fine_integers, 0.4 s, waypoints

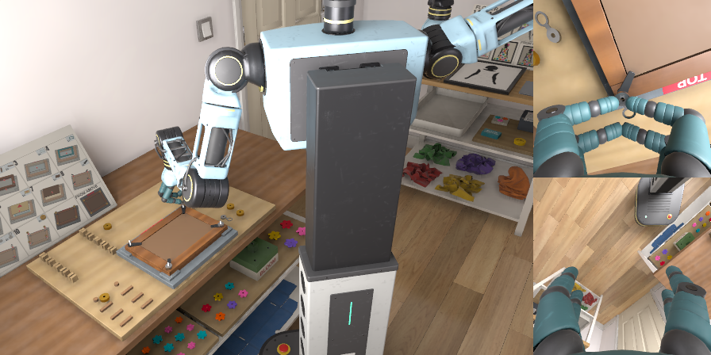R 341 -370 424, 0 0 -100, 0 100 0, 112, tips 19 -66 131, 19 66 131, -19 66 131, -19 -66 131. L 300 408 67, 0 0 -100, -41 91 0, 7, tips 19 11 108, 19 -11 109, -19 -6 108, -19 6 108. Base. Camera -881 272 904, 83 -10 -55, -14 -99 -4
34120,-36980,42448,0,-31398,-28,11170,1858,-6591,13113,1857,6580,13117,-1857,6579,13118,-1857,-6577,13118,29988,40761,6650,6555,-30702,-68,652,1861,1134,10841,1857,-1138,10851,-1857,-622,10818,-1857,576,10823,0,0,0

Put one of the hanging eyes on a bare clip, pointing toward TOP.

34078,-37003,42466,1,-31408,-26,11170,1858,-6583,13116,1857,6567,13123,-1857,6567,13122,-1857,-6567,13123,29988,40761,5650,6393,-30746,-65,0,1862,924,10720,1857,-682,10556,-1857,-306,10584,-1857,197,10582,5,-25,-8
